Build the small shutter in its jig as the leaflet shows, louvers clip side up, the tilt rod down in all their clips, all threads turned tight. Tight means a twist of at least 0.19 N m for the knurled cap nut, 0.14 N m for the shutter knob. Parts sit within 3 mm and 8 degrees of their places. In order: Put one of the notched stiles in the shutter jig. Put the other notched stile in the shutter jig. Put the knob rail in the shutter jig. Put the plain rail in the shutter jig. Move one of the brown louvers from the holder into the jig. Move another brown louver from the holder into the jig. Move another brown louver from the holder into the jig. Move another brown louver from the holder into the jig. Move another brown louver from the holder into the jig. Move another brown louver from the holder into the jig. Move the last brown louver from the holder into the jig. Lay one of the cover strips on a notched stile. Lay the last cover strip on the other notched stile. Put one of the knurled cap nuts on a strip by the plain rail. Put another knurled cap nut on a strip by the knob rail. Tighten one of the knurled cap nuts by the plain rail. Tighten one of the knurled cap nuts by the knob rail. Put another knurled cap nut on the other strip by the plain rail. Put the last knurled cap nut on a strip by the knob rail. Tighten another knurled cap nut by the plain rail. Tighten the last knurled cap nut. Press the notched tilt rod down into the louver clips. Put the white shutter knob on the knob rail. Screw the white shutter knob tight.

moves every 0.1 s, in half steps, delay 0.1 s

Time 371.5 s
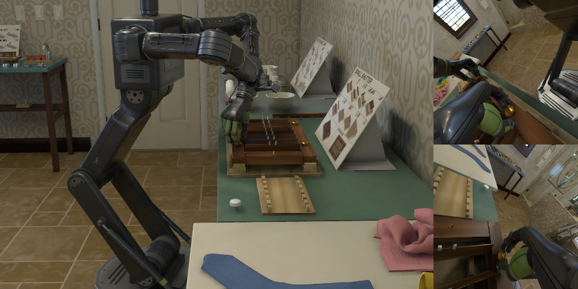C518 R512628671499600500448500415026t515526624i523567625m506568625r490540566l478540559e494547635 L515627734500600499533501594027t515474624i524432626m507433625r490460566l479460559e527547823

R497506500499446498500e500498500 L493506498498446501500l500501501e479546535
R497504500499450498500e501488504 L494506499500448500500e476564534
R498500501500468500500 L500500500499466498500
L500500500499488498500
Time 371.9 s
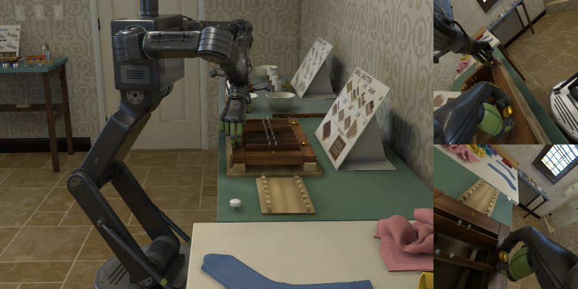C518 R512630671499600500480500402026t515526624i523567625m506568625r490540566l479539560e494545635 L514629734500600498499502600027t515474624i524432626m507433625r490460566l479461560e522557830

hold
hold
L499498498502500499500
hold
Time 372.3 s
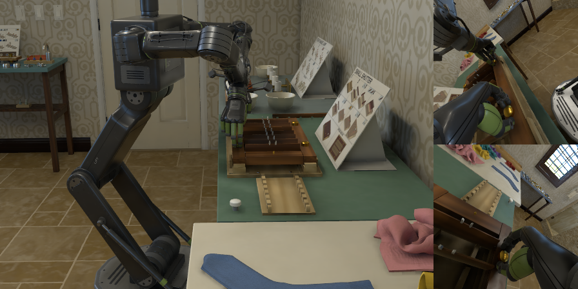C518 R512630671499600500480500402026t515526624i523567625m506568625r490540566l479539560e494545636 L515629734501600498498502600027t515474624i524432626m507433625r490460566l479461560e522557830

R496500498
R496500495
hold
Rt499500500
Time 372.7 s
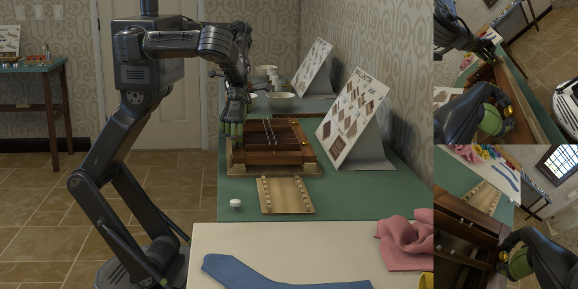C518 R512630670499600500480500402026t515526624i523567625m506568625r490540566l479539560e494545635 L515629734501600499498501600027t515474624i524432626m507433625r490460566l479461560e522557830

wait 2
Rt500505500i500496500m500495500 Lt500496500i500507499m500505500
hold
Rt500506500i500496500m500495500 Lm500505500
Rt500500499i500496500m500495500 Lt500502500i499500500m500505500
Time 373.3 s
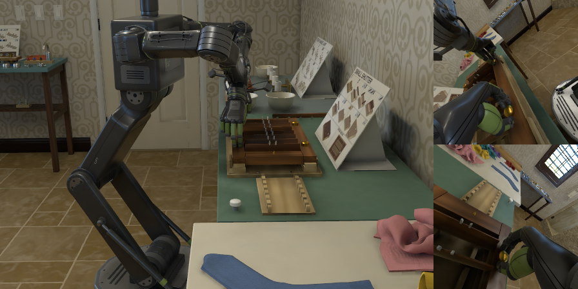C518 R512630671499600500480500402021t515527625i523564625m506563625r490540566l479539560e494545635 L515629734501600499498502600020t515471624i524436625m507437625r490460566l479461560e522557829

Ri500496500m500498500 Lt501497499i499502499m500502499
Ri500496500m500501499 Lt501490498i499505499m499503498r500499498l500500498
Rt500502500i500501500m500499500 Lt501487497i499506498m499504498r500500497l501500497
Rt500509499i500499499m500496499l500500499 Lr500500497
